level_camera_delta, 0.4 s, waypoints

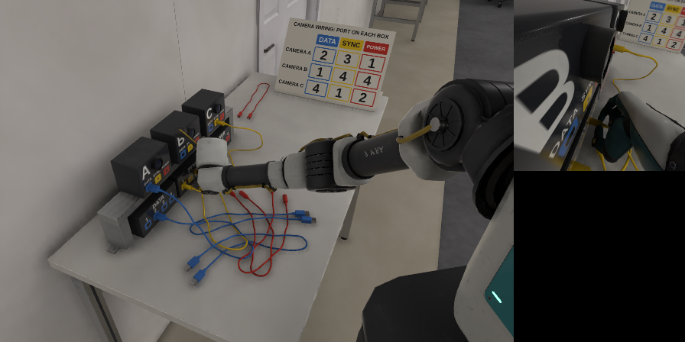R -156 702 873, -43 89 14, 43 6 90, 1, tips 17 35 106, 18 58 109, 6 45 62, -10 43 56, -22 42 51. Base. Camera 722, 0 62 79, 100 -1 0

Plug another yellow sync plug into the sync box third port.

R498499500500500500509t500495501i499508499m500499506r500496505l500499503 B500500500
